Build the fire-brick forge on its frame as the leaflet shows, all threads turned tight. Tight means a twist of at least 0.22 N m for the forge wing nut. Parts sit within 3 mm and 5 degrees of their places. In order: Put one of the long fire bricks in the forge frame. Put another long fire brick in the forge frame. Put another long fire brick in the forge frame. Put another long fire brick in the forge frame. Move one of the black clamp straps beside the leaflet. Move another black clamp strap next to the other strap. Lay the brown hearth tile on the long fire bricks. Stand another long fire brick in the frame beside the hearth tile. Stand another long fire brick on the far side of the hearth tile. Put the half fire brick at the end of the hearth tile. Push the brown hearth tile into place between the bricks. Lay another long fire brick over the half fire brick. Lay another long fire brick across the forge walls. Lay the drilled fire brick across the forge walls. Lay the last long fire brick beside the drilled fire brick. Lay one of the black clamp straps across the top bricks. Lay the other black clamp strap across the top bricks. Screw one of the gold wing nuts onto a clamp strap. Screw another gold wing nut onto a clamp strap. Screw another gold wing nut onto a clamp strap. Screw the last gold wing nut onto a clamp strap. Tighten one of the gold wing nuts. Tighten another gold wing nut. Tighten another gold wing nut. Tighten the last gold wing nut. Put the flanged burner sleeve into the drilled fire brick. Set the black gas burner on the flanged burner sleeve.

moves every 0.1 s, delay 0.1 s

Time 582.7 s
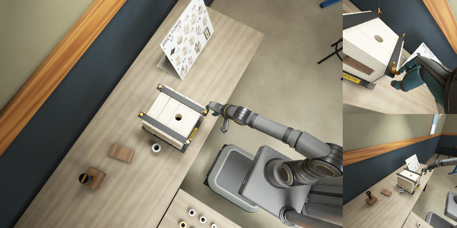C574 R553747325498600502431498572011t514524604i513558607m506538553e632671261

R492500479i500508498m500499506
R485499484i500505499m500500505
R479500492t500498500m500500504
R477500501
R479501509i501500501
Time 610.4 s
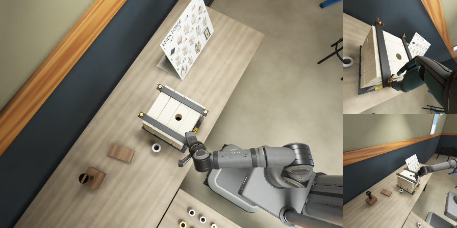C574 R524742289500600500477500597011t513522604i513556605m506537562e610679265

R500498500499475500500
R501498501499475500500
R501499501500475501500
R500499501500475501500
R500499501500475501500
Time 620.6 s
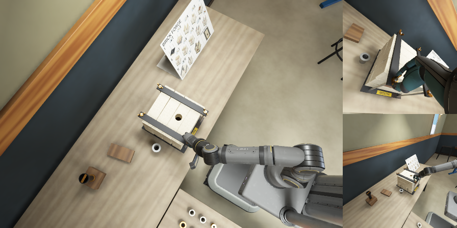C574 R524747288500600500439500579010t509523604i513554605m505537562e616675264

R501492502501481500500t524504498
R500488501500480500500t519504498i494507500
R498479498500484500500t501505499i500494499
R497472497t494509498i502487498m500500498
R499470499t491510498i503484497m500500497
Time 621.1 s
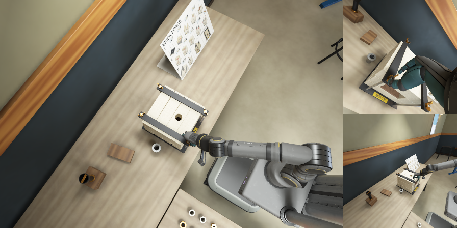C574 R525744289500600500420500560014t524523604i511563606m505537562e621674264

R501470501
R501477501499500500500t496493502i499504502m500500502
R500486500m500500502
Ri499507502
Ri500502500m500500501
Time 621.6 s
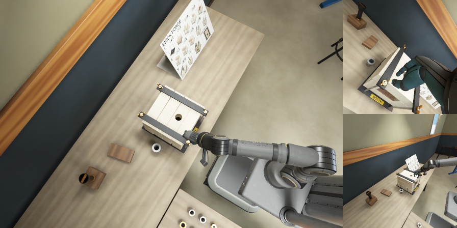C574 R524734289500600500418500557007t513526604i513554605m505536561e623673262

hold
hold
B501500500
B508501500
B519503500
B531505501
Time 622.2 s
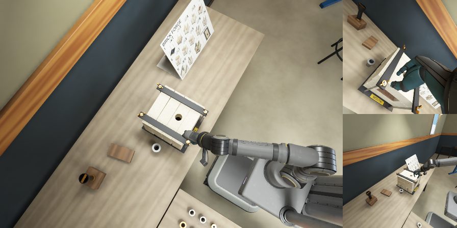C574 R524734289500600500418500557011t513522605i513556605m506536562e622673263

B542507501
B552508501
B559509500
B564509500
B568510500
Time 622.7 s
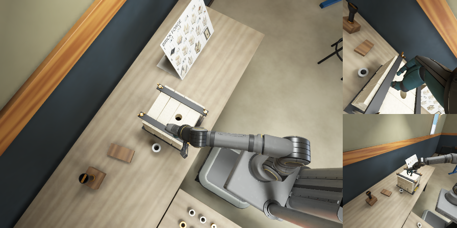C574 R502734297500600500418500557011t513522605i513556605m506536562e601673271

B569511501
B567511501
B563510501
B557508501
B549507500
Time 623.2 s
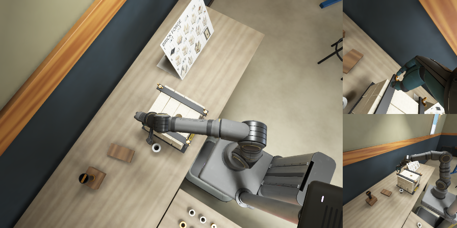C574 R470734310500600500418500557011t513522605i513556605m506536562e569673284

B539506500
B528504500
B516502500
hold
hold
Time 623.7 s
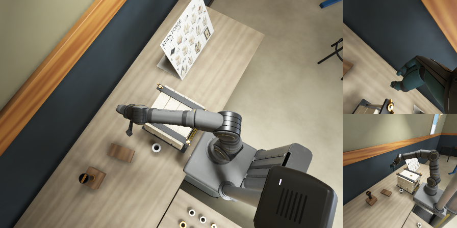C574 R452734318501600500418501557011t513522605i513556605m506536562e552673291

hold
hold
hold
R500494501500495500500
R501488501500489500500
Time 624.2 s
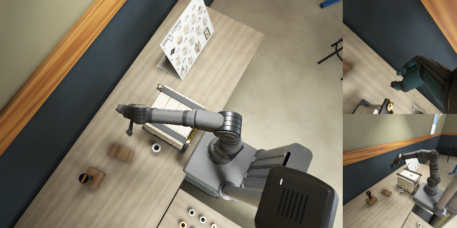C574 R453734317500600500418500557011t513522605i513556605m506536562e552673291

R502484502500482500500
R504484502500478500500
R505487502500476500500
R505490502500475500500
R506494503500475500500
